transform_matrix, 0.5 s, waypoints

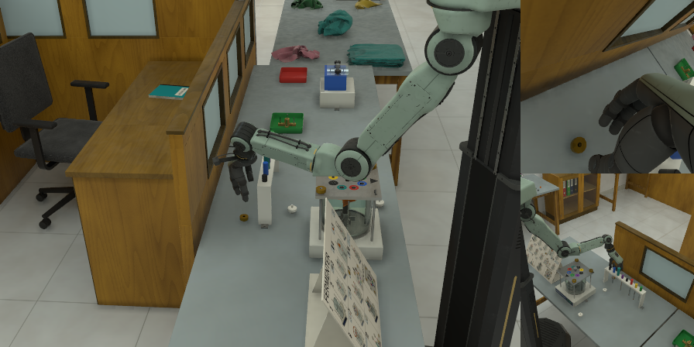R 491 -465 110, -10 14 -98, -3 -99 -14, 42, tips 19 26 149, 30 87 150, 8 86 150, -13 48 80. Base. Camera 908 1222 1151, -24 -84 -49, -96 29 -3
matrix: 0.994 -0.032 -0.100 0.491 -0.017 -0.990 0.142 -0.465 -0.103 -0.140 -0.985 0.110; gripper: 0.042; thumb: 0.019 0.026 0.149; index: 0.030 0.087 0.150; middle: 0.008 0.086 0.150; ring: -0.013 0.048 0.080
base: 0.000 0.000 0.000

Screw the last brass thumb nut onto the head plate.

matrix: 0.995 -0.023 -0.101 0.490 -0.008 -0.990 0.142 -0.468 -0.104 -0.140 -0.985 0.031; thumb: 0.019 0.027 0.149; middle: 0.008 0.085 0.150; ring: -0.013 0.048 0.079
